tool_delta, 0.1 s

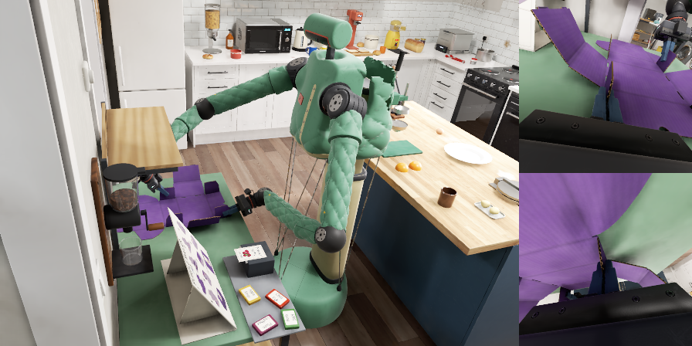R -393 1153 1706, 58 79 20, -33 0 94, 2. L -90 1161 1579, -90 30 -32, -33 0 94, 2. Base. Camera 1194, 3 51 86, 100 -6 0

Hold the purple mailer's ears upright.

R500500500500500500498 L508499503501481500498 B500500500
